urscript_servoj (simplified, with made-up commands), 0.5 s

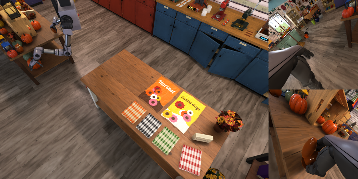R joints -3 44 62 37 -31 17, 388 -675 4, 0 0 -100, 87 -50 0, 43, tips 15 16 124, 23 76 125, 5 74 125, -12 66 121, -32 68 109. L joints 15 2 99 2 -77 0, 555 281 155, 0 0 -100, -100 0 0, 96, tips 15 12 123, 26 -105 124, 5 -106 125, -16 -106 122, -40 -102 103. Torso joints 535. Base. Camera -182 1824 1494, -18 -53 -83, -95 32 0
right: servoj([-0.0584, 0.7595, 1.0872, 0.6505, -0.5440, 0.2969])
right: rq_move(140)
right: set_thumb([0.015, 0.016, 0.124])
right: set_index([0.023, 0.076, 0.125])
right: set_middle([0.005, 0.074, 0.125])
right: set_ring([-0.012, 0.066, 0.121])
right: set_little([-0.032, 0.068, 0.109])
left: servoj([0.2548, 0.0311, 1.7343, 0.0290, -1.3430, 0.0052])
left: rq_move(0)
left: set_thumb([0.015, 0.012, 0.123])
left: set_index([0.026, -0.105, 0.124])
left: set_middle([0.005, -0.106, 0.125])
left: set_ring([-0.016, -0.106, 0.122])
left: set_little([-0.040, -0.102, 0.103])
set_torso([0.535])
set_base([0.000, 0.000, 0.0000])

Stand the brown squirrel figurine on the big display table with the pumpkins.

right: servoj([0.0804, 0.6993, 0.8740, 0.7272, -0.4863, 0.0902])
right: rq_move(179)
right: set_thumb([0.019, 0.053, 0.113])
right: set_index([0.021, 0.053, 0.119])
right: set_middle([0.005, 0.061, 0.121])
right: set_ring([-0.013, 0.064, 0.121])
right: set_little([-0.033, 0.068, 0.109])
left: servoj([0.2551, 0.0306, 1.7332, 0.0293, -1.3423, 0.0052])
set_base([0.000, 0.000, 0.0003])
